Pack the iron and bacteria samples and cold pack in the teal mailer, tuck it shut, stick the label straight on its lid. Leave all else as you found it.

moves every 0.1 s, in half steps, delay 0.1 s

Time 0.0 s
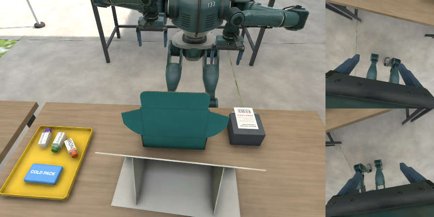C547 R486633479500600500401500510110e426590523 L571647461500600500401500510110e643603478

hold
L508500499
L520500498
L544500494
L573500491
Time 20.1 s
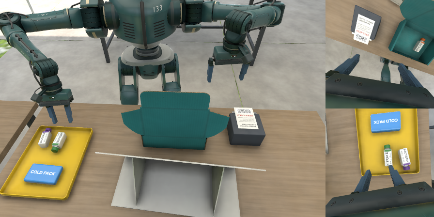C547 R395660384502595469400500494050e347592456 L556626405500600500400500493110e605589459

R400518494
R431514496500498502500
R457508498500498502500
R480504499
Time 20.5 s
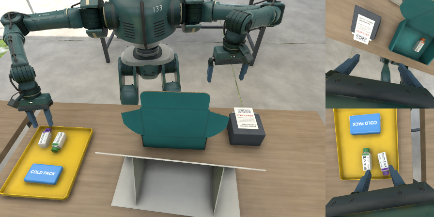C547 R376664383503595469400500491050e344597467 L556626405500600500400500493110e605589459

hold
hold
hold
hold
R500508498500500500510
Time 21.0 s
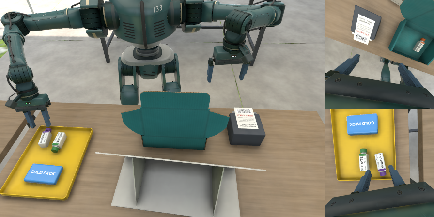C547 R375664383503595469400500491050e344597468 L556626405500600500400500493110e605589459

R499520494
R497540490
R496554486
R498556484
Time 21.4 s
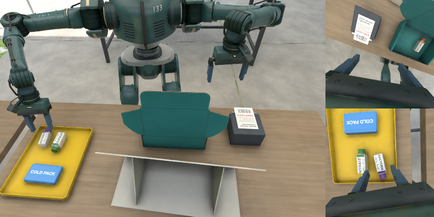C547 R374672381503595469400500491060e345597465 L556626405500600500400500493110e605589459

R500548484
R500534488
R499520494
R500508498
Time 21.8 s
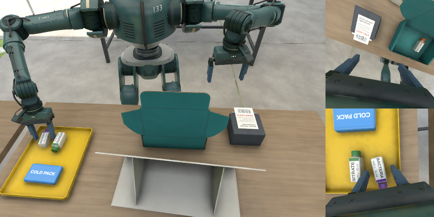C547 R374679379503595469400500491060e346597460 L556626405500600500400500493110e605589459

hold
hold
R500500500500500500461
hold
hold
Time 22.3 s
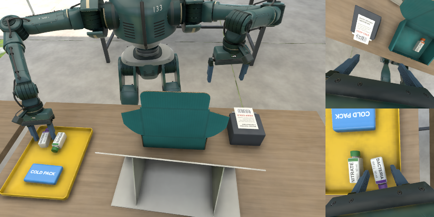C547 R374680379503595469400500491051e346597460 L556626405500600500400500493110e605589459

hold
hold
hold
hold
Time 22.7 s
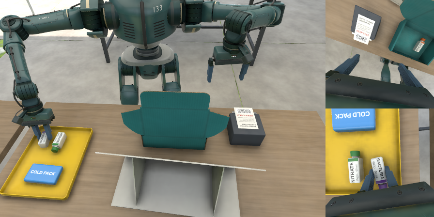C547 R374680379503595469400500491029e346597460 L556626405500600500400500493110e605589459

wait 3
R500492500
R500480500
R504460499
R512446502
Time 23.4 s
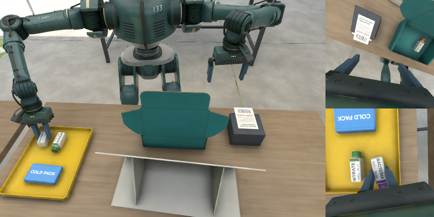C547 R374675379503595469400500491029e346597461 L556626405500600500400500493110e605589459

R542436510
R573436518500502500500
R598442523500504500500
R611448525500506500500e513476464
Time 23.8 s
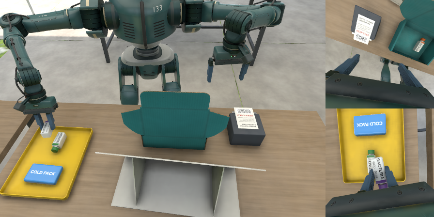C547 R388662382502595469400500493029e346595461 L556626405500600500400500493110e605589459

R613450527500506500500
R613450527502506500500
R615454526502506500500
R615456524
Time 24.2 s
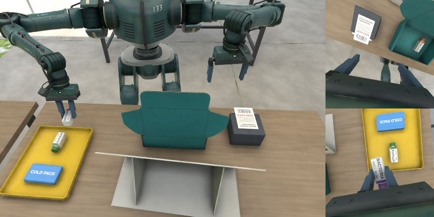C547 R412652387500595469400499497029e351589448 L556626405500600500400500493110e605589459

R616462522500504498500
R620468517500506498500e570458411
R623476515e590458407
R622482509502504500500e599464411
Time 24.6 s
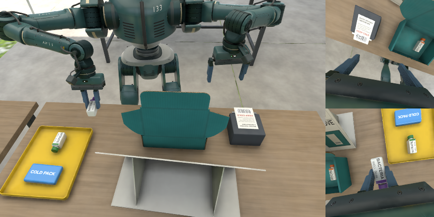C547 R433646391500595468400500501029e361584434 L556626405500600500400500493110e605589459

R624492507502504500500e609478416
R623498501500504500500e617484427
R625508497e620494437
R624514493500502498500e620502449
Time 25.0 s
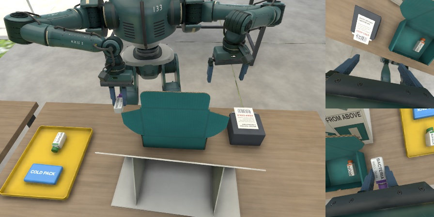C547 R463645392498595469400499504029e390577413 L556626405500600500400500493110e605589459

R624522489500502498500e621510459
R623526485498502498500e625514470
R621528483498502498500
R617528484
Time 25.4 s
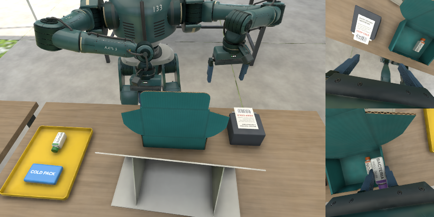C547 R489650389498595469400499506029e416580406 L556626405500600500400500493110e605589459

R607526485
R589522487500500498500
R563516489
R537508491e539504507
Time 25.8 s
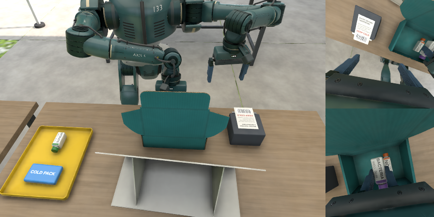C547 R507654387498595470400500506029e432585406 L556626405500600500400500493110e605589459

R515504494498500500500e517500504
R503500495e506500501
hold
hold
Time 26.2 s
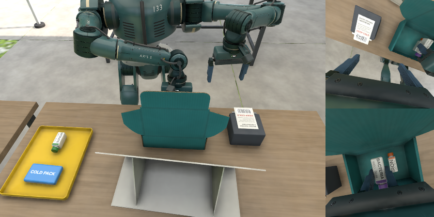C547 R510655386498595469400500506029e438586407 L556626405500600500400500493110e605589459

R500508498
R501520494
R501542490
R501562490
